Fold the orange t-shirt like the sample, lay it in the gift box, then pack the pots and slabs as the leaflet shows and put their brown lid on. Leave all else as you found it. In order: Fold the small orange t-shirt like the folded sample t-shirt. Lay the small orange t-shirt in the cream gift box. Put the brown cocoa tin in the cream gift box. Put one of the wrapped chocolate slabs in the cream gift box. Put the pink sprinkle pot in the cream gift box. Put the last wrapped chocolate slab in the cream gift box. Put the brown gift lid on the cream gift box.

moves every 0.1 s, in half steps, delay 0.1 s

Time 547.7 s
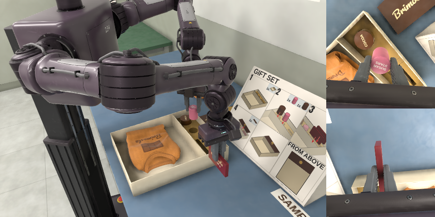C532 R525646402500600500407500463010e475551354 L512651471500600501592500461035e511554539

L494520471
L496510485
hold
hold
hold
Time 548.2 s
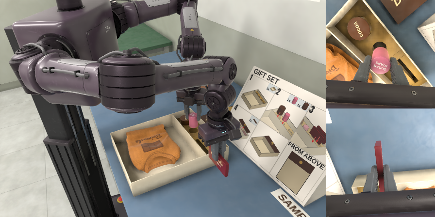C532 R525646402500600500407500463010e475551354 L512654467500600500592500461035e513556535

hold
L499500502
L499500504
L499500504
hold
hold
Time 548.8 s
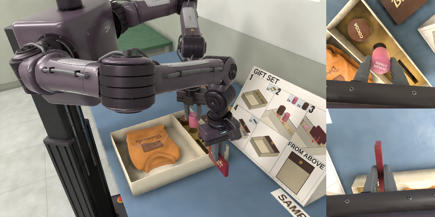C532 R525646402500600500407500463010e475551354 L512654468500600500592500461035e512556535

hold
L498504499
L498508499
L496512499
L496514499
L496516499
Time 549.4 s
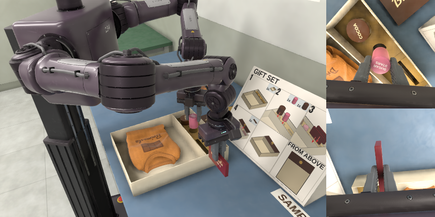C532 R525646402500600500407500463010e475551354 L512656468500600501592500461035e513557535

L498516499
L498512501
L498508501
hold
L496500499
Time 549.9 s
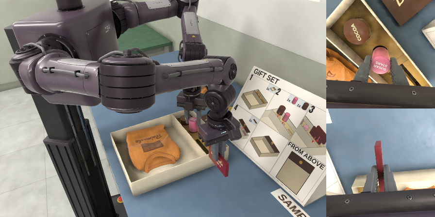C532 R525646402500600500407500463010e475551354 L512660468500600501592500461035e513559534

hold
hold
hold
L498502501
L498508501
L498510501
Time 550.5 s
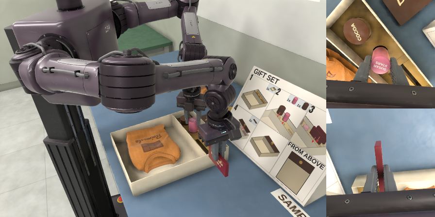C532 R525646402500600500407500463010e475551354 L512661468500600500592500461035e513560534

L498510499
L498510501
L498510501
L498508501498500501500
L498508501
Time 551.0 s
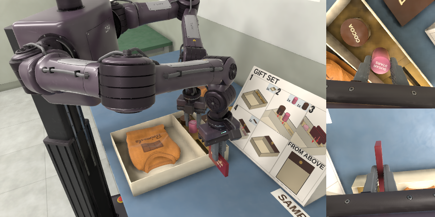C532 R525646402500600500407500463010e475551354 L512664468500600500592500461035e513561534

L498510501
L498510499
L498510499
L498510501e503500495
L498508501
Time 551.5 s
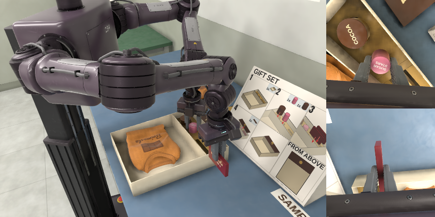C532 R525646402500600500407500463010e475551354 L512667468500600500592500461035e513563533

L498508499
hold
L498498501
hold
hold
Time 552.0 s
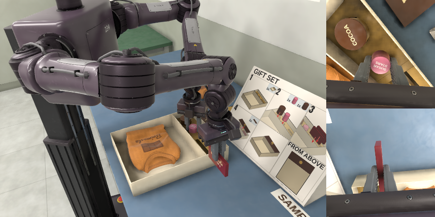C532 R525646402500600500407500463010e475551354 L512668468500600500592500461035e513563533

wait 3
L496498501500500500510
L498498501500500500508
hold
L498500499
hold
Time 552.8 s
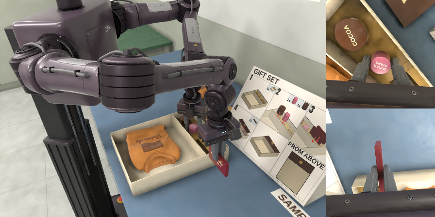C532 R525646402500600500407500463010e475551354 L512668468500600500592500461045e513563533

hold
L498498501
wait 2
L498486501
L498470501
L499448502501502498500
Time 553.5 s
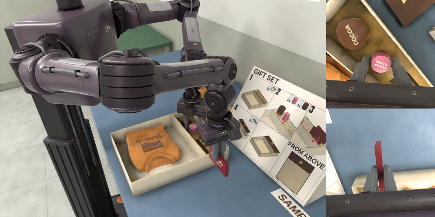C532 R525646402500600500407500463010e475551354 L512665468500600499592500461043e513562534

L499436504501504498500
L501438510499512498500
L503448520498520499500
L507460531498526499500
L507472542497530497500
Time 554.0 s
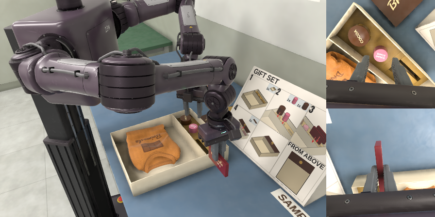C532 R525646402500600500407500463010e475551354 L513651471502600498587498451043e510555539

L509478547497532497500e466484555
L510482551495532497500e459488555
L512486551495532497500
L513490548497532497500
L518494541496532495500
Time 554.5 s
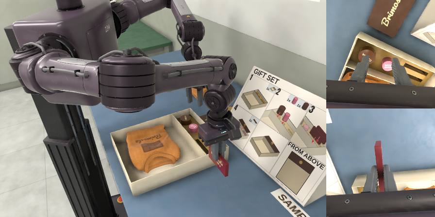C532 R525646402500600500407500463010e475551354 L516646485503600493568493427043e500552555

L520498536496530493500
L520498534495530491500
L519498532497530490500
R495498505 L521498531497530490500
R495498512e508492512 L523498531495532491497
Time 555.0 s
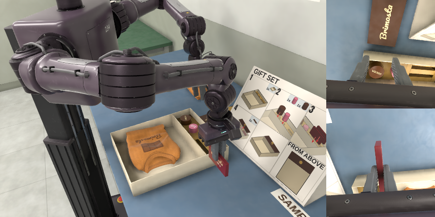C532 R525646402500600500407500463010e475551354 L522646495508599488544486411043e489554566

R493498519e511494518 L524498533495532491500
R492498525e511498518 L523498531495530489500
R490500530 L525498528497530488500
R491498534 L527498528497530490497
R491498536500498500500 L528496525495530491500
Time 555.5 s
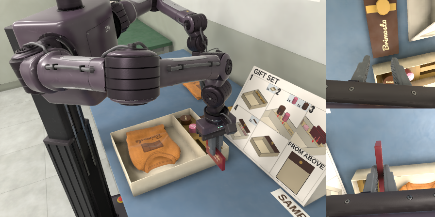C532 R524646409500600500407500463010e477550358 L530646503512597481514479403037e479557573

R491500536e517496531 L528498525495530491500
R489500536e514490527 L527498523495530491500
R489498536 L527498522495532491497
R489500536 L530498519497532488500
R491500536 L532498516497530488500
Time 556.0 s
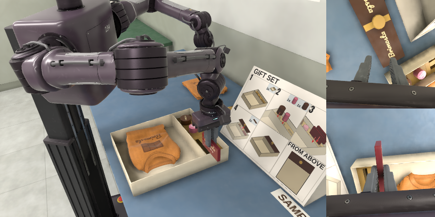C532 R522647421500600500407500462010e481550365 L539646511514595472480475405034e474559575

R491500536 L533498514497528488500
R491498536 L535498513496528487500
R491500536 L535500513496528485500
R492500538e512494536 L536500511497526482496
R490502540500498500500 L538500510497526480500e511496495
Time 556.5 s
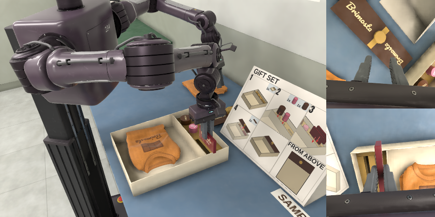C532 R520647430500600500407500463010e484551371 L548646514517592465455475414034e475559575

R490504540 L538500510497526480500e512492492
R492508538 L540502508497526480500
R492510531 L540502508497526482500
R493512521 L540504508497526482500
R493516512 L541504505497524480500
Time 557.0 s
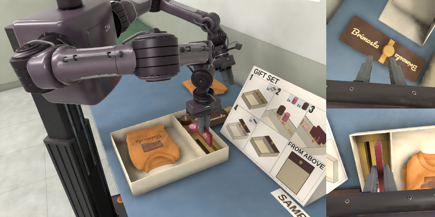C532 R519649441500600500408500462010e487551379 L560647517523587457432483429030e478558573

R493516506 L541504505497524480500
R495512504 L541504505497526480500
R496506501 L542506503495526481500
R498502499 L544508500495524483500
L549510488498520484500
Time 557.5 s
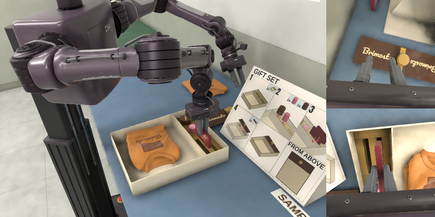C532 R518653442500600500408500462010e487554381 L574650518526580446413495451030e486559568

L555512474499514488500
L558514461497510490500
L554514454497508490500
L541512461
L528508473501502496500
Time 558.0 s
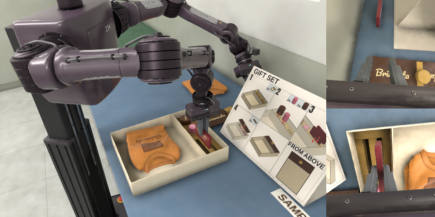C532 R519653442500600500408500462010e487554381 L589654509527577442408502460030e499563556

L513502486
L501498496499500498500
hold
hold
hold
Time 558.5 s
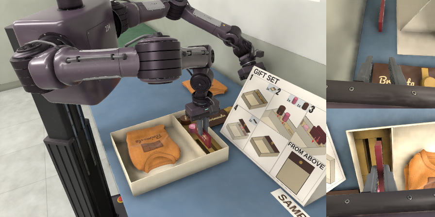C532 R518653442500600500408500462010e487554381 L591655507528576442408503460030e501563555

hold
hold
L495496497
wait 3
R498500499 L500498492
R498502499 L504500484
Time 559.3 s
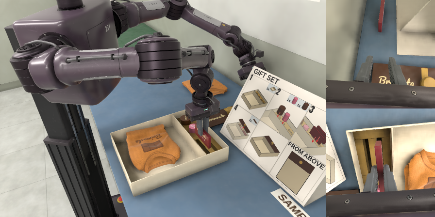C532 R518653442500600500408500462010e487554381 L590655507528576442408503460030e501563555

R498506499 L510502476
R497508497 L515504471
R497510497 L517504466
R498510499 L517506464
R498510499 L516504462
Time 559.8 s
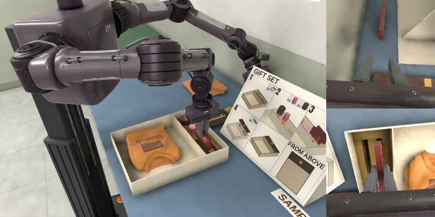C532 R518655442500600500408500462010e487555382 L595656500527577442408503460030e504565550

R498510499 L516504462
R498510499 L514504463
R496510499500502500500 L514504463
R496508499 L514502463
R498508499 L511502466
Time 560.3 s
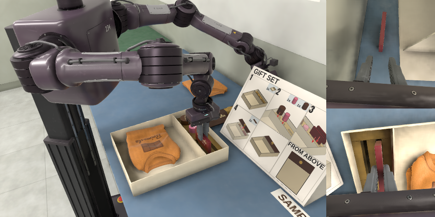C532 R518659442500600500407500462010e488557382 L600658490527576442408503460030e509568541

R498506499 L508500475
R498502499 L503500482
R498500499 L499498490
hold
hold
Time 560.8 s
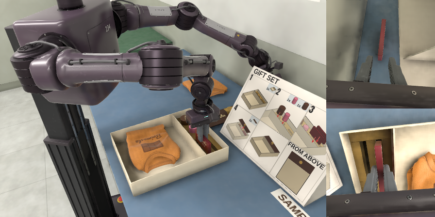C532 R518660442500600500407500462010e488558383 L602659485528576442408503460030e512570536

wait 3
R498502499499500498500
R499506498499498498500
R498510501
R498510499
R498510499
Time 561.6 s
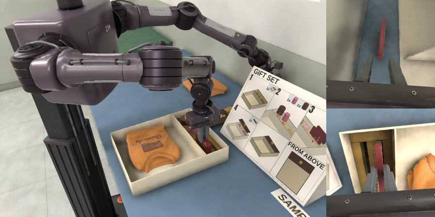C532 R519662442500600500408500462010e488559383 L602659485528576442408503460030e511570536

R498508499
R498508499
R498508499
R498510499
R498510499
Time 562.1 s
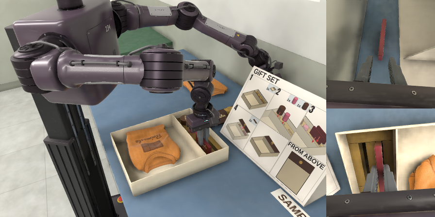C532 R519665442500600500408500462010e488561384 L602659485528576442408503460030e511570536

R498508499
R498508499
R498510499
R498508499
R498504499
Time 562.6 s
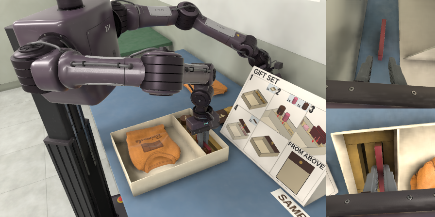C532 R519668442500600500408500462010e488563384 L602659485528576442408503460030e511570536

R498498499
hold
hold
hold
hold
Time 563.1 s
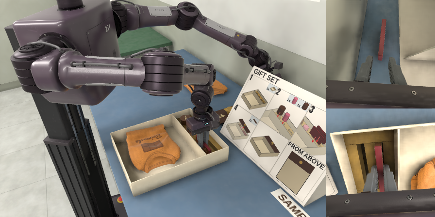C532 R519668442500600500408500462010e488563384 L602659485528576442408503460030e512570536

hold
R498498499500500500506
hold
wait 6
R498492499 L497498497
R498482499 L498498494
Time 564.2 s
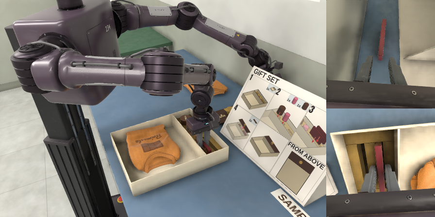C532 R519668442500600500408500462016e488562384 L602659485528576442408503460030e512570536

R498470499 L499500490
R497462497502502499500 L499502490
R498454494 L501504487
R501450489500500500500 L500504485500502500500
R503454482 L501504487
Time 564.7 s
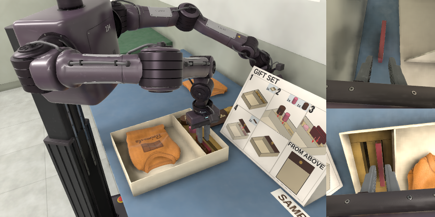C532 R519658441501600500407501462016e487557381 L603660482527576442408503461030e513572532

R506462478 L501506487
R514470469 L501506489
R520474459 L501506487
R524478452 L501506489
R524482452500502500508 L501506489500502500497
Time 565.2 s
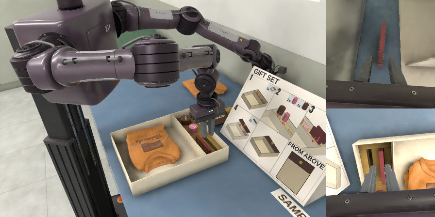C532 R523649433500600500407500462016e485552374 L604663479527576441408503461030e514574528

R524486452 L499506490
R522486454500500500517 L497508490
R521488455e494488487 L497510490
R521490455500500500510e495490491 L498508492
R519492457e495496491 L498506492
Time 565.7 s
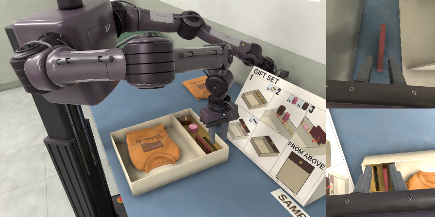C532 R530646420500600500407500463040e483548369 L606666477526576441407502462027e514577522

R514494463500500500508e496498493 L498508494
R513496471 L496504495
R507498481 L495500495
R501498489 L496498499502498499497
hold
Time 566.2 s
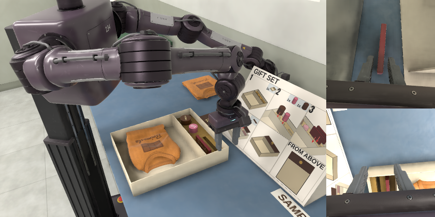C532 R534645413500600500407500463050e482548367 L606668475526576441408503462027e514579520

L494496500500500500500
hold
hold
hold
hold
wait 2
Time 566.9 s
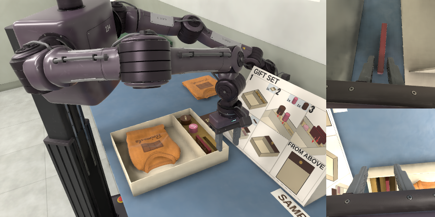C532 R534645413500600500407500463050e482548367 L606668476526577441408502462024e514580520

L491494498
L489494499
hold
hold
hold
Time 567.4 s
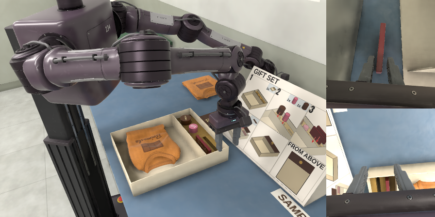C532 R534645413500600500407500463050e482548367 L606668476526577441408502462024e514579521

L496496499500500500476
hold
hold
hold
hold
hold
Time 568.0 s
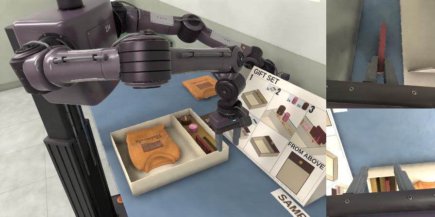C532 R534645413500600500407500463050e482548367 L606668476526577441408502462010e514579521

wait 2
L492486502
L491476505
L489468511499500498500
L485468519
L480470533
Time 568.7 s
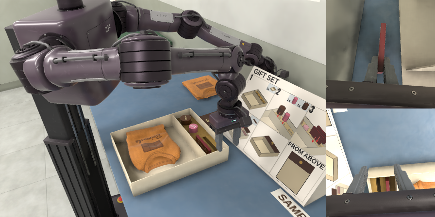C532 R534645413500600500407500463050e482548367 L605664477527577442408503462010e514575526

L475474544
L470478554
L467482561
L466482564
L466484564
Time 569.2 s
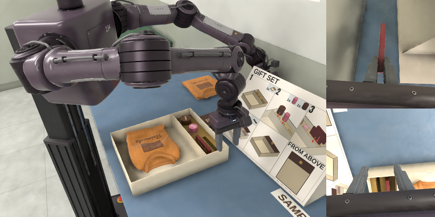C532 R534645413500600500407500463050e482548367 L598658492527576442408503461010e508567544

L465484562
L465484560
L462480556
L457480556499502502500
L451478553
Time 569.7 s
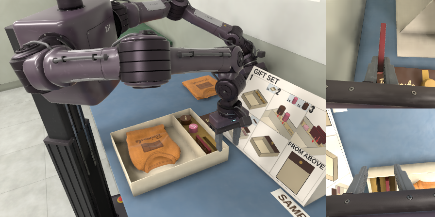C532 R534645413500600500407500463050e482548367 L590654507527576441408503462010e501563555

L443478549
L441480541499500502500
L444484528
L447486511
L451486495501502502500
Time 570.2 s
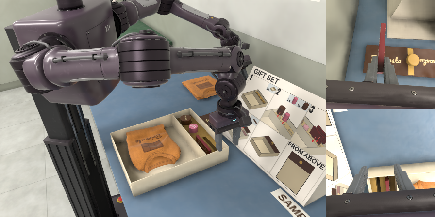C532 R534645413500600500407500463050e482548367 L576649520525576440408501462010e488560567

L446488486
L441490481
L434490479
L431490476
L428494474
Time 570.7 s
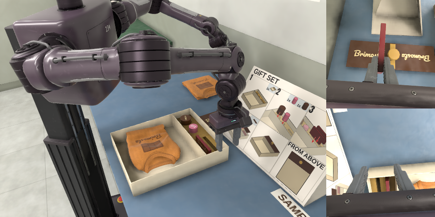C532 R534645413500600500407500463050e482548367 L559647516524577441407500462010e472560576

L430494472
L434494473
R498500499 L438496472
L443496468
L447496461
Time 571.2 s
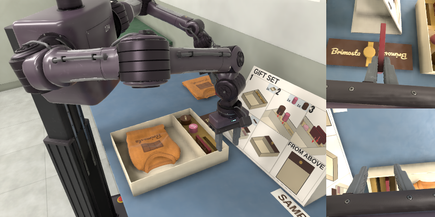C532 R534645413500600500407500463050e482548367 L542646509524577441407500462010e460562580

L452496453
L454498446
L458498439
L463496436
L467496434
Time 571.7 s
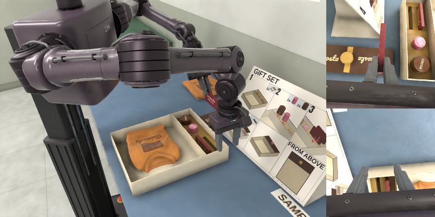C532 R534645413500600500407500463050e482548367 L531646497524577441407500462010e458562580

L469498434
L473498435
L478498438
L482498436
L485498432
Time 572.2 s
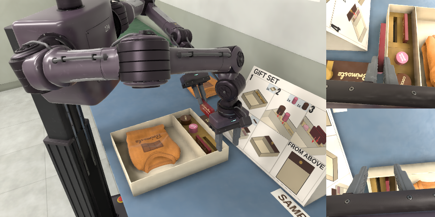C532 R534645413500600500407500463050e482548367 L523646478524577441407500462010e470562577

L490500428e577494464
L495502429e581490456
L498502432e575494456
L499504438
L501512452
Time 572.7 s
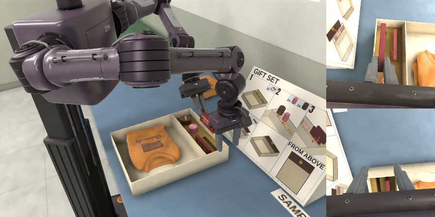C532 R534645413500600500407500463050e482548367 L522647459524577441407500463010e490561566

L504516463
L502520477
L500520485
L498512494
hold
